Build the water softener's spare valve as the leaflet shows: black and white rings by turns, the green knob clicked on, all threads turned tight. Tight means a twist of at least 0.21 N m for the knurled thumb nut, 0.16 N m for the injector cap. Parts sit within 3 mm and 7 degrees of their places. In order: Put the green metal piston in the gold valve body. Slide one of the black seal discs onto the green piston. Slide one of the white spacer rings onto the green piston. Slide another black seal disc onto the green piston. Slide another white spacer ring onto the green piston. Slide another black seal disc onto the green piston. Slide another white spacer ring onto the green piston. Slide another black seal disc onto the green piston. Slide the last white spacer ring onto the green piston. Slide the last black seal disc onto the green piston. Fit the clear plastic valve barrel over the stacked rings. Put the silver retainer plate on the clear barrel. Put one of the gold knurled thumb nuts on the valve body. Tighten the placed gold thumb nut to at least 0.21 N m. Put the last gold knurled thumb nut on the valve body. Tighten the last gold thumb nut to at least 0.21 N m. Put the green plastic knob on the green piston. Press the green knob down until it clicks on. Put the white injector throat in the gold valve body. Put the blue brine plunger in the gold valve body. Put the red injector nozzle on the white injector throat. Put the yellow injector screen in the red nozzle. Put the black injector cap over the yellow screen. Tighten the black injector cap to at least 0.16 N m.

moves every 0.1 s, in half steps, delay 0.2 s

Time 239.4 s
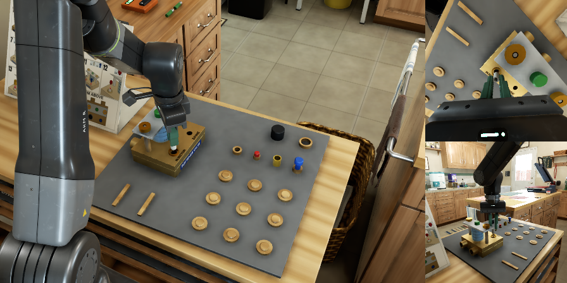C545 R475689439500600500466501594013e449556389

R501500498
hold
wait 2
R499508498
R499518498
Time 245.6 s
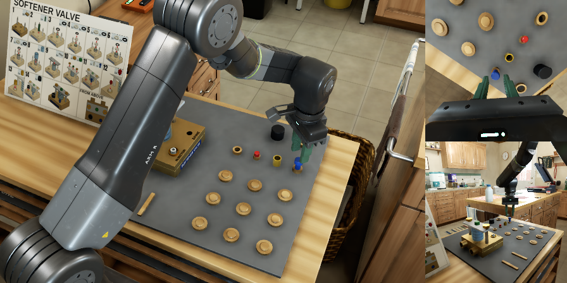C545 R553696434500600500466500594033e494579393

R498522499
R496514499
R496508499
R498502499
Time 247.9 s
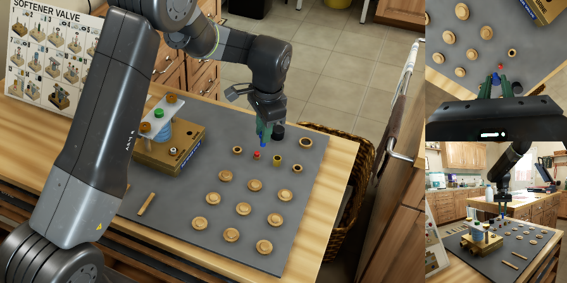C545 R525686443500600500466500594021e474566394

R397494532
R401498531
R406504528
R420506524
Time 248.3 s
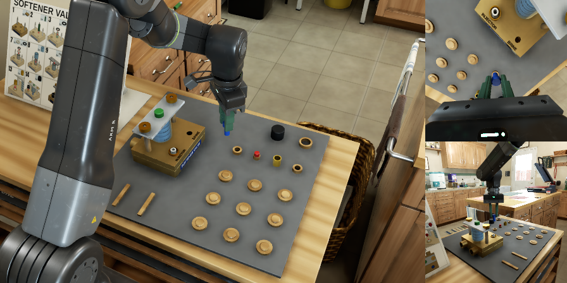C545 R500685452500600500466500594021e461563395

R437510516
R457514512
R477514508
R489510503
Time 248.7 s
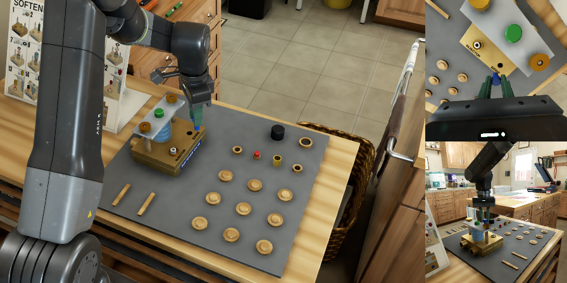C545 R485687456500600500466500594021e454563398

R496506499
R499504498
hold
hold
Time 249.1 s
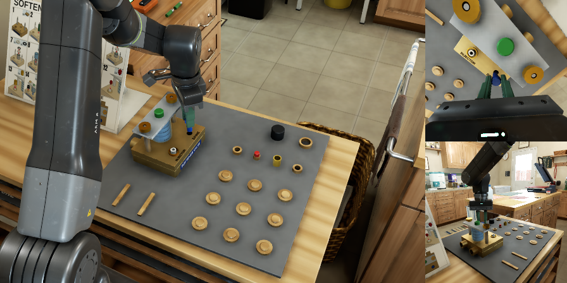C545 R484689457500600500466500594021e454564399

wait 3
R502498499
hold
R501500496
hold
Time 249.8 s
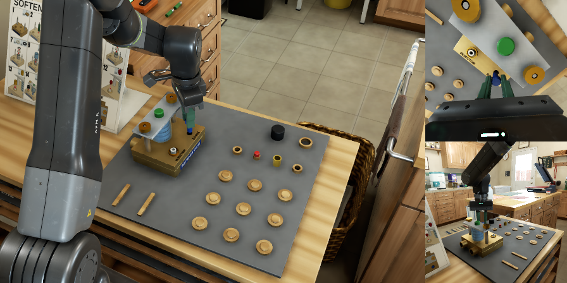C545 R484689457500600500466500594021e454564399

hold
R498506499
R496516501
R496520501
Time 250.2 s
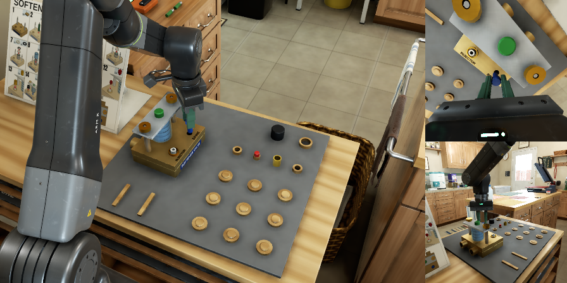C545 R484690457500600500466500594021e454565400

R498518499
R499516498
R501512498
R501506498
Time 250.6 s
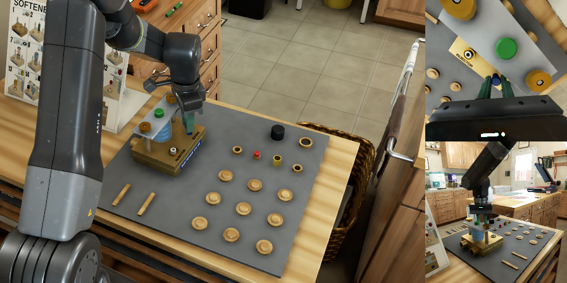C545 R483695457500600500466500594021e454567402

R501504498
hold
hold
hold
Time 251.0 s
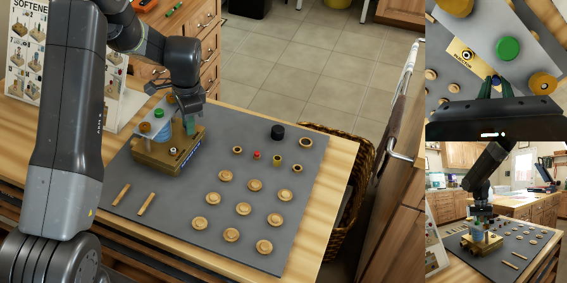C545 R483696457500600500466500594021e454568403

R499498498500500500510
hold
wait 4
R505490497
R512472495
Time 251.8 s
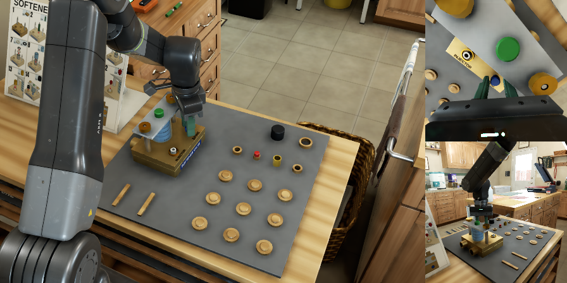C545 R483696457500600500466500594031e454568403

R533464489
R562468481
R585480475
R594494474
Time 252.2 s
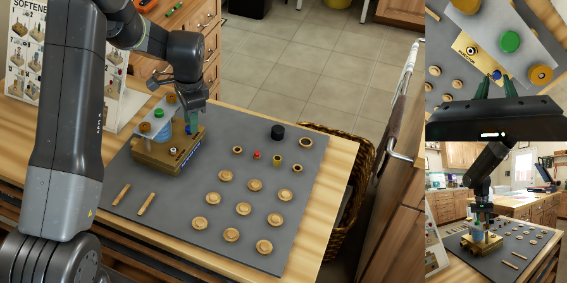C545 R491690455500600500466500594031e458565399

R596508473
R596518473
R587524474
R578528477
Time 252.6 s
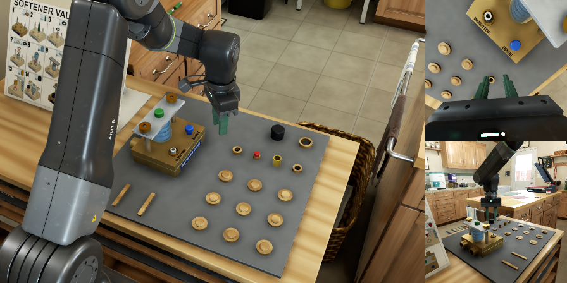C545 R512691449499600500466500594031e470568398

R562530481
R541528487
R523522492
R512516495
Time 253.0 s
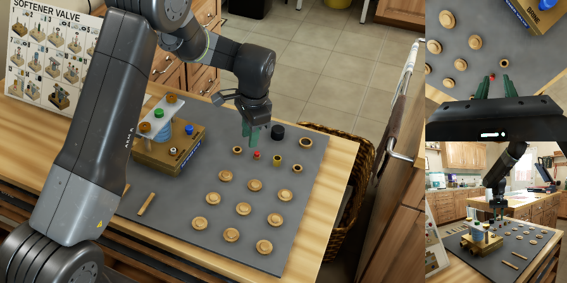C545 R526698445499600500466500594031e479573399

R505510497
R501506498
hold
R499502498
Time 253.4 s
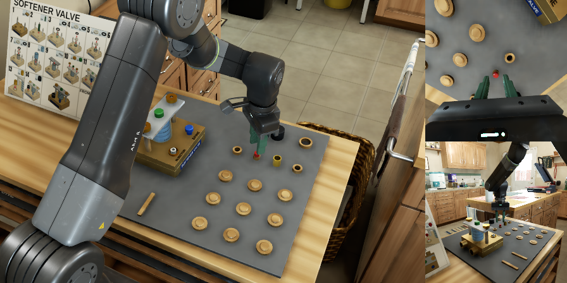C545 R528700445500600500466500594031e481575400

hold
hold
R498498499
hold
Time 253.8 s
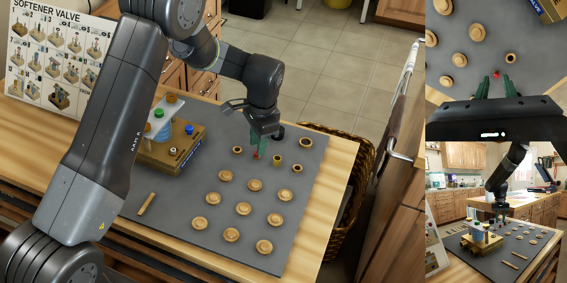C545 R528701445500600500466500594031e481576400

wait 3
R498498499
hold
hold
R499512498500500500494
R499526498
R500526500
R500516500
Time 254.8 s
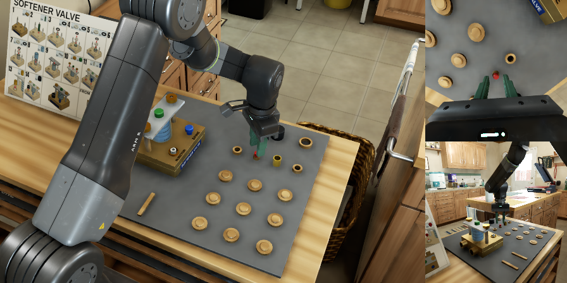C545 R528705445499600500466500594025e482577402

R499508498
R499504498
R498502499
hold
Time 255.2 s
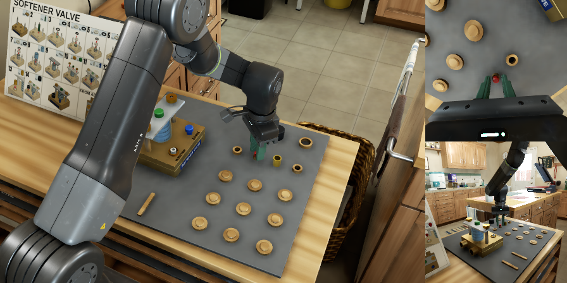C545 R528707445500600500466500594025e483579403

hold
hold
R499498498501500498484
hold
R498498499500500500500
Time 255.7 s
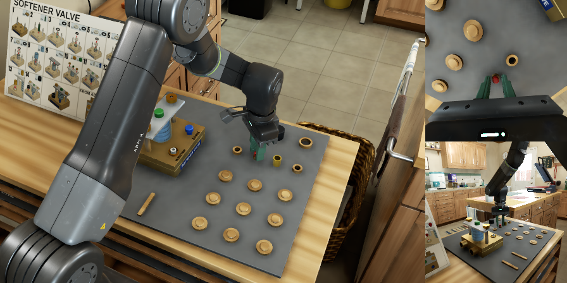C545 R528707445500600500466500594025e482579403

hold
hold
hold
R499490498
R496474499
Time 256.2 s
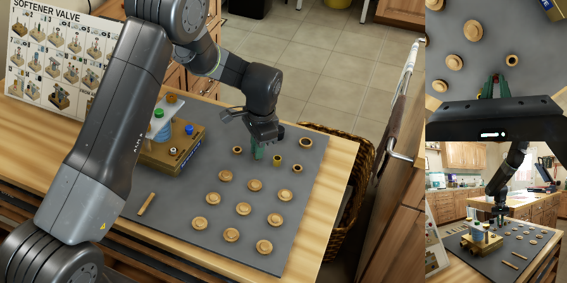C545 R528707445500600500466500594013e482579403

R480460496
R452452494
R430450491
R416456489
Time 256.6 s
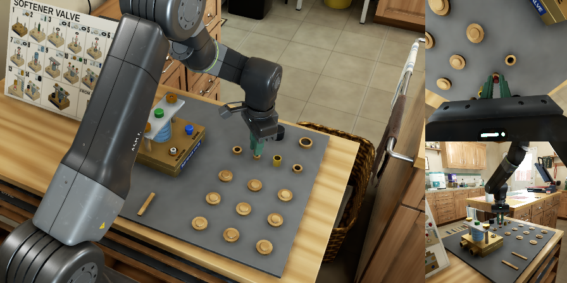C545 R523699444500600500466500594013e478573399

R408464487
R405468488
R403472488
R403478488
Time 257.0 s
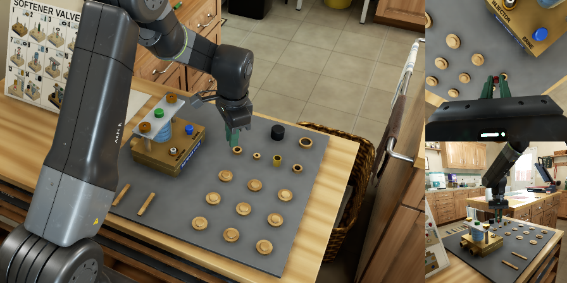C545 R503691442501600500466500594013e465563394

R407484489
R416492489
R430498489
R450504491
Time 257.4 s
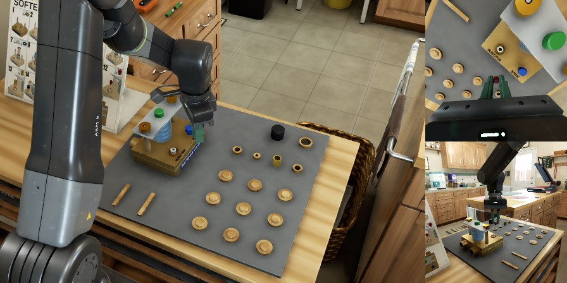C545 R485688441501600500466500594013e453557390

R468508495
R480512496
R490510497
R496506499
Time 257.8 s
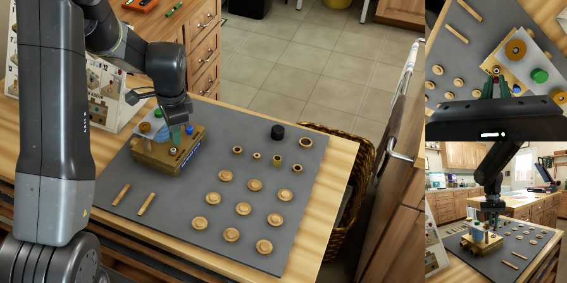C545 R475689439500600500466500594013e449557390

hold
hold
R501500498
hold
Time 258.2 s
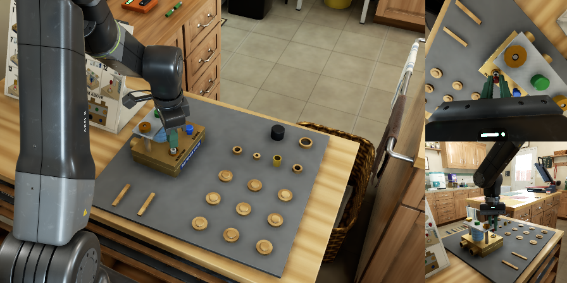C545 R474690440500600500466500594013e449557391

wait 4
R501498496
hold
hold
hold
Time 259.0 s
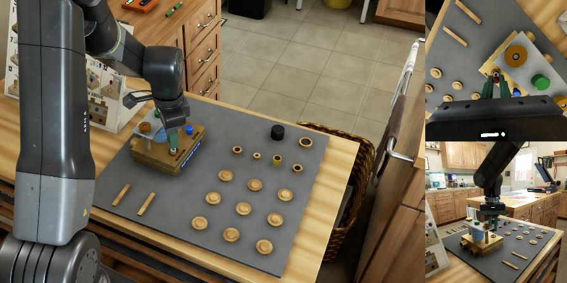C545 R475691439500600500466500594013e449557391

R499510498
R497520495
R497518497
R499512498
R501508498
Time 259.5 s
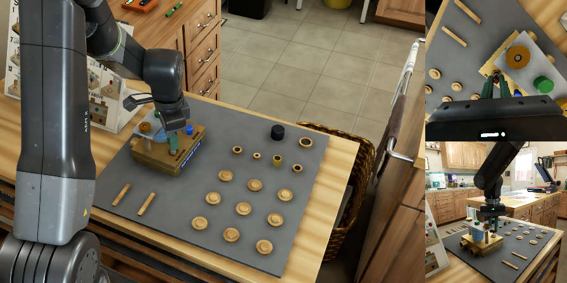C545 R474693439500600500466500594013e449559393

R501504498
hold
hold
R501500498500500500519
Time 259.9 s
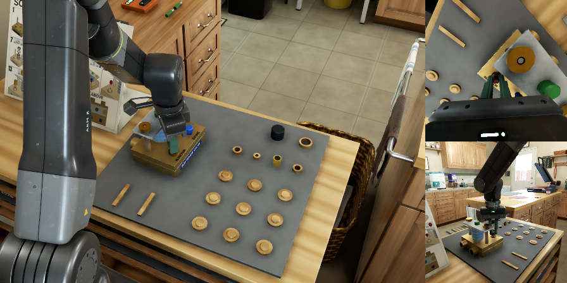C545 R474695439500600500466500594013e449560394

hold
hold
R499498498
hold
hold
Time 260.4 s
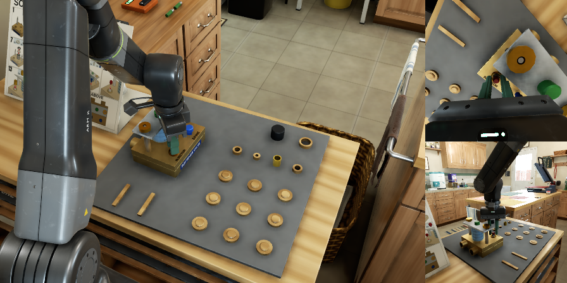C545 R474695439500600500466500594032e449560394

R502496499
R515484498
R534472498
R566472497
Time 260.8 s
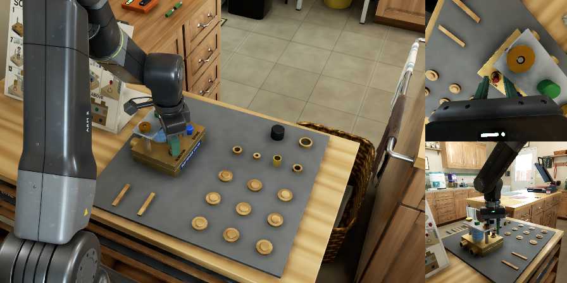C545 R476694439500600500466500594032e450559393

R592478499
R604486500
R606492501
R607498499
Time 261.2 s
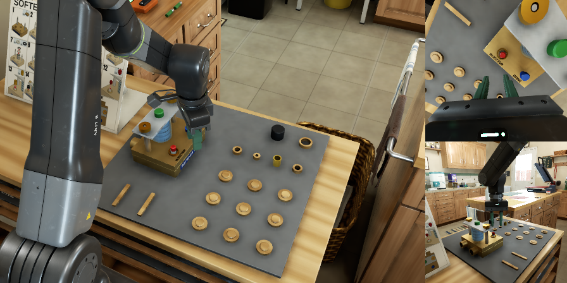C545 R494689439500600500466500594032e459559391

R607502499
R607508499
R604514500
R598522500
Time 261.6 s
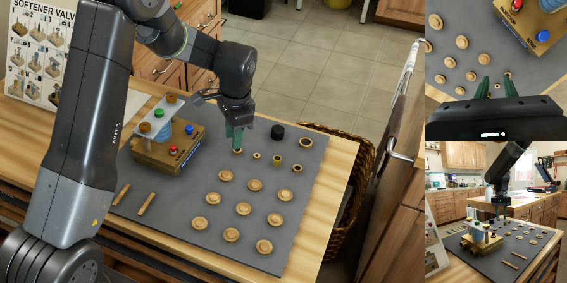C545 R518690439500600500466500594032e473565393

R588526499
R565530499
R542530498
R521524498
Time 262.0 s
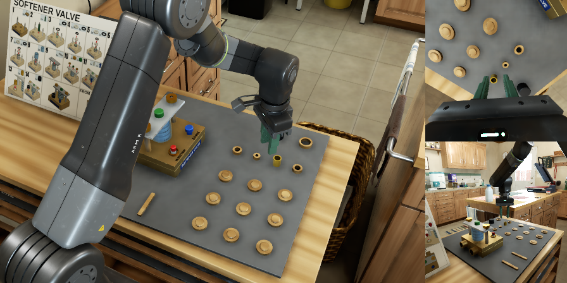C545 R537696439499600500466500594032e485574396

R509516498
R502510501
R500504500
hold
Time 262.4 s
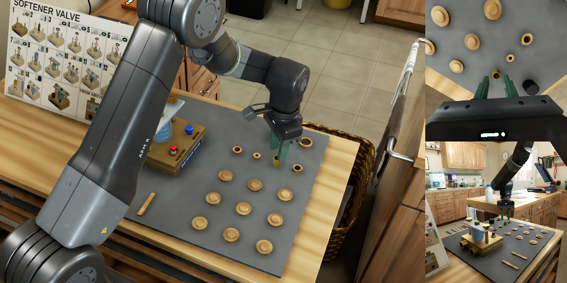C545 R541700439500600500466500594032e488577397

R496500499
hold
hold
hold
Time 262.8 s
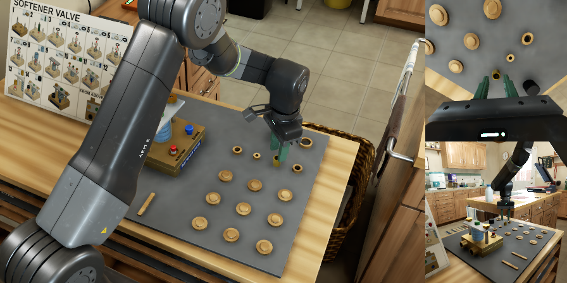C545 R541701439500600500466500594032e488578398

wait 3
R498498499
hold
hold
R498514499
R501528498
R501528498
R498518499
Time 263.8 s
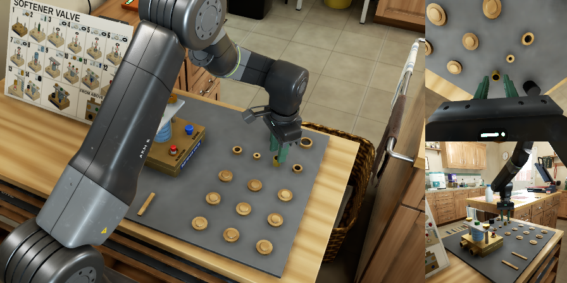C545 R541705439500600500466500594032e489579399

R498510499
R498506499
hold
hold
